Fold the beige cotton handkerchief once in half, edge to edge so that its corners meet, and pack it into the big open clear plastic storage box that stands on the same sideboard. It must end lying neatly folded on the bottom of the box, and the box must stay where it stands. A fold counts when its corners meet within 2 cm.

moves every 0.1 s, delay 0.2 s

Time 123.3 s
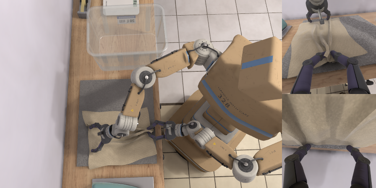C572 R437820295432572490515500401100t500440646i500557647e502747349 L509818305412547507508501600000t500511645i500494643e603761256

R501498503t500505501i500494501
R501497503t500514500i500481499
R502497503t500497499i500505499
R502497502t500498499
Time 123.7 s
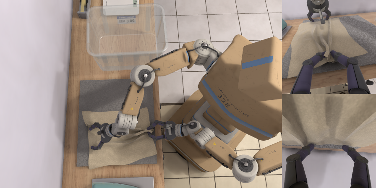C572 R437820296432572489515499401077t500451647i500544647e501746351 L509818305412547507508501600000t500511645i500494643e603761256

R501498503i500507500
Rt500499500
R501499503t500506500i500496500
R502500503
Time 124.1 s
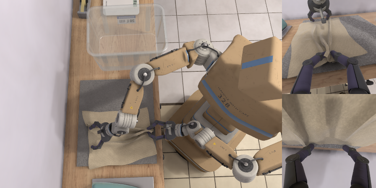C572 R437820297432572489515499401080t500450646i500547647e500746352 L509818305412547507508501600000t500511645i500494643e603761256

R502501503500499500500i500495500
R502501503t500503500i500496500
R501500502t500499500i500499500
R501499501t500507500i500489499
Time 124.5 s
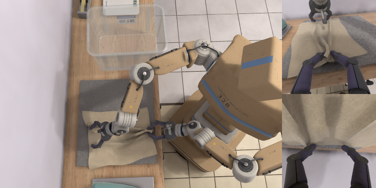C572 R437821298432572488516499401070t500456646i500542647e500747354 L509818305412547507508501600000t500511645i500494643e603761256

Rt500503500i500498500
Rt500509499i500488498
Rt500499500i500504500
Rt500498500
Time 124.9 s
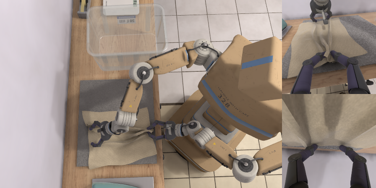C572 R437821298432572488516499401059t500461646i500536646e500747354 L509818305412547507508501600000t500511645i500494643e603761256

hold
R502499501
R501501502501500500500
R500503504
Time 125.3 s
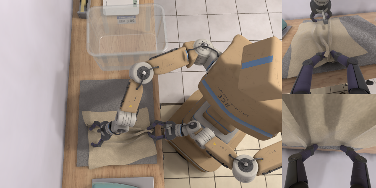C572 R437821298432572488516499401062t500460646i500539646e500747354 L509818305412547507508501600000t500511645i500494643e603761256

R501504503501500501500
R502505502
R502506501
R502505502
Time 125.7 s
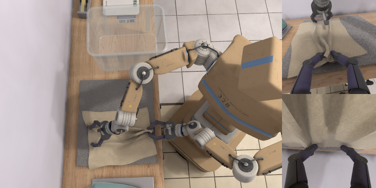C572 R437823299431572489516500401064t500460646i500540646e500748354 L509818305412547507508501600000t500511645i500494643e603761256

R502504502i500500501
hold
R502503502
hold
Ri500499502
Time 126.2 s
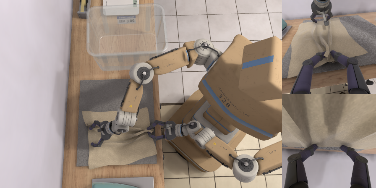C572 R437823299431572488516500401064t500460646i500540646e500748354 L509818305412547507508501600000t500511645i500494643e603761256

Rt500501501
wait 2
Rt500504499i500495499
R501503501t500510498i500485497
R501503501501500499500t500520496i500471493
R502502501t500528492i500460486
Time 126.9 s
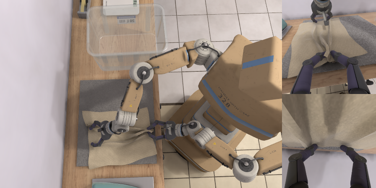C572 R437823299431572488516500401057t500463646i500537646e500748354 L509818305412547507508501600000t500511645i500494643e603761256

R503502499t500524494i500471490
Rt500488504i500520506
Rt500476507i500532511
R501498501t500473506i500530508
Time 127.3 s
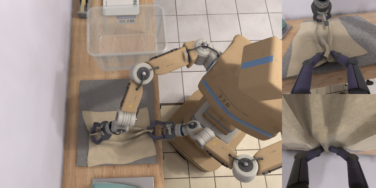C572 R437823299432572489516500401001t500486640i500504637e500748353 L509818305412547507508501600000t500511645i500494643e603761256

Rt500480503i500514502
Rt500487501i500508501
Rt500494500
Rt500498500
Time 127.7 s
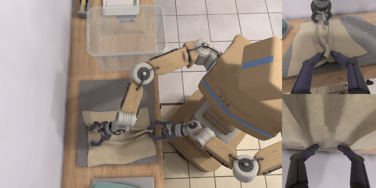C572 R437822299432572489516500401056t500460647i500532647e500748353 L509818305412547507508501600000t500511645i500494643e603761256

Rt500502499i500492499
R502502501t500508499i500485497
Rt500507499i500490498
R502503501t500504500i500505501
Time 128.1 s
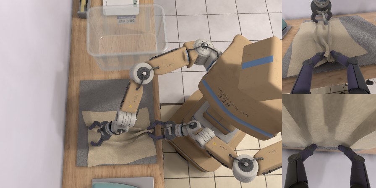C572 R437823299432572489516500401052t500459646i500527646e500748354 L509818305412547507508501600000t500511645i500494643e603761256

R503503500500500500500t500501500i500516502
Rt500505500i500498502
R503503499t500505500i500498502
R503504499t500505500
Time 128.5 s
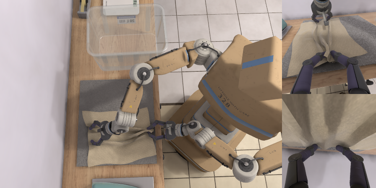C572 R437823299431572489516501401050t500461646i500527645e500748353 L509818305412547507508501600000t500511645i500494643e603761256

R503504500t500505500i500496501
Rt500505500
R503504500t500505500i500496500
Rt500505500i500495500
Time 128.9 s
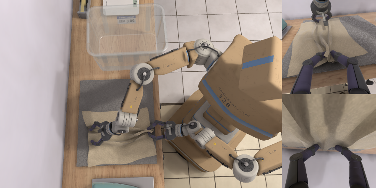C572 R437822298431571489516500401041t500466646i500523646e500748353 L509818305412547507508501600000t500511645i500494643e603761256

R503504500t500505500
Rt500506500i500495500
R503503501t500506500i500495500
Rt500506500i500495500
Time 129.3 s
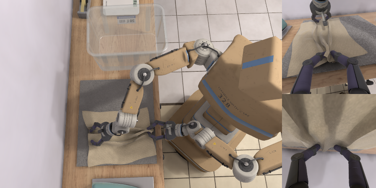C572 R437822298431571489516500401036t500468646i500520647e500748352 L509818305412547507508501600000t500511645i500494643e603761256

R502503500t500506500i500495500
Rt500506500i500500499
Rt500507500i500501500
R502503500t500507499
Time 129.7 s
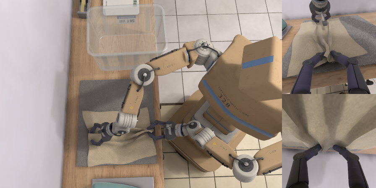C572 R437822298431572489516501401028t500474647i500518646e500748352 L509818305412547507508501600000t500511645i500494643e603761256

R502503498t500507499
Rt500507499
R502503498
Rt500506500
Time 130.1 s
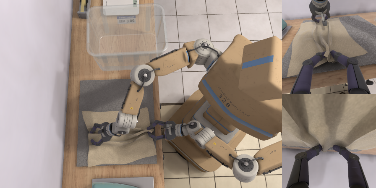C572 R437822298431572490516501401024t500478646i500518646e501748351 L509818305412547507508501600000t500511645i500494643e603761256

R502503498t500506500
hold
R502503498t500507499
Rt500507499
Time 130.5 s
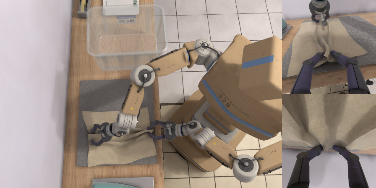C572 R437822297431572490516501401021t500480647i500518646e501748351 L509818305412547507508501600000t500511645i500494643e603761256

Rt500507499
Rt500506499
Rt500506499
R503502500501500499500t500506499
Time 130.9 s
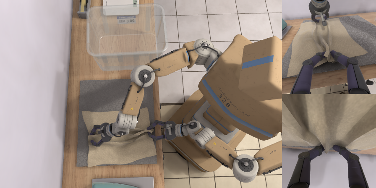C572 R437822297431572490516501401017t500485647i500518646e501748351 L509818305412547507508501600000t500511645i500494643e603761256

hold
R502502501t500505500
R502502503t500504500
R502502503501499500500t500505500
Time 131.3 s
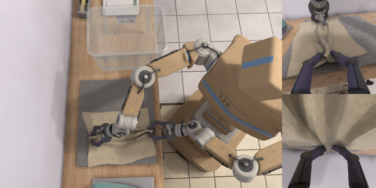C572 R437822297431572490516502401011t500491646i500518646e501748350 L509818305412547507508501600000t500511645i500494643e603761256

R502502503t500505500
Rt500505500
Rt500505500
Rt500512493i500481493
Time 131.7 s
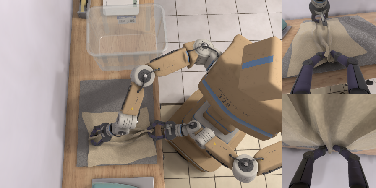C572 R437822297431572490517502401007t500496646i500520647e501748351 L509818305412547507508501600000t500511645i500494643e603761256

Rt500523485i500464481
Rt500527480i500457472
Ri500458473
Rt500526481
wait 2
R501496501500501500500 L501495498
R501491500 L501490495
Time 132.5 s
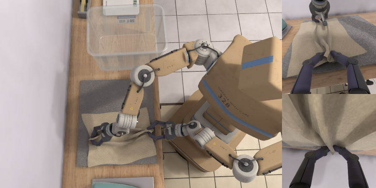C572 R437823297431572490517502401000t500500644i500516645e501748351 L509818305412547507508501600000t500511645i500494643e603761256

R500481498500502501500t500524483i500461476 L502483491
R500473497499503501500t500519487i500468483 L502477487500501499500
R500468496499503502500t500514492i500476490 L501474484
R500467495499503502500t500511494i500480492 L500472482500501499500
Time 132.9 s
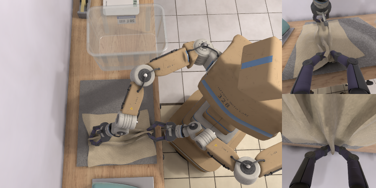C572 R436816297430571491514502401000t500500644i500516645e501745350 L509812301412547508509501600000t500511645i500494643e604757253

R500468495499503502500 L500473481500502499500
R499468494499503503500 L500473478500502498500
R499471494500503503500 L500475478500502498500
R500473494500503503500 L499475477500502499500
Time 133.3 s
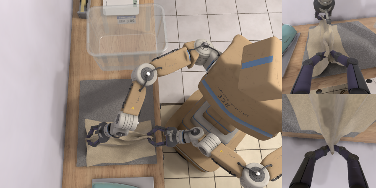C572 R435803294428569493510500400000t500500645i500516645e504740348 L509801293414549510511501599000t500511645i500494643e607749247

R500473494499503503500 L498476475500502499500
R501476494499503503500 L498477476501503499500
R501477493500503503500 L498479475500504500500
R501478493500503504500 L498480473500504501500
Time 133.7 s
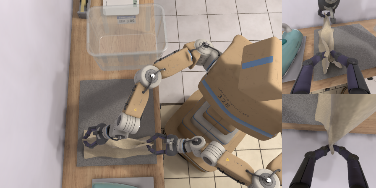C572 R434791291425566496505500400000t500500645i500516645e507736343 L507790281415551513516500599000t500511645i500494643e612742241

R501480493500503504500 L498481472500505501500
R501482494500502504500 L497482472500506500500
R502484494500502504500 L497484473500505500500
R502486494500502504500 L497486475500505501500e504492498
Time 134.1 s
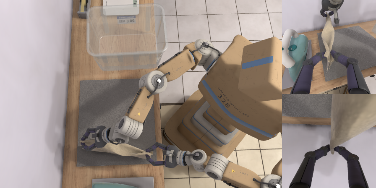C572 R434784288422562499501500400000t500500645i500516645e513735336 L506783271416551519522500598000t500511645i500494643e617739237

R502489496 L499489481500504501500
R503493498501501502500 L500493487
R503496500 L501496494500501500500
L501498499
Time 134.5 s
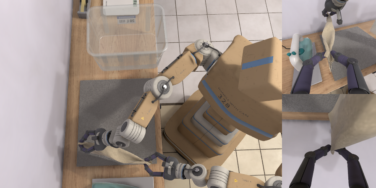C572 R434780285419559501499501400000t500500645i500516645e517735331 L504779262417550524528500596000t500511645i500494643e618736236

hold
hold
hold
hold
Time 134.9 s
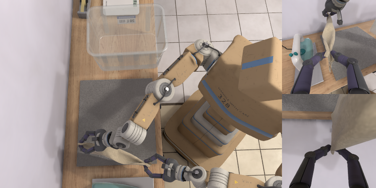C572 R434780285419559501499501400000t500500645i500516645e518736330 L504779262417550524528500596000t500511645i500494643e618736236

R503499503
R503499504
hold
hold
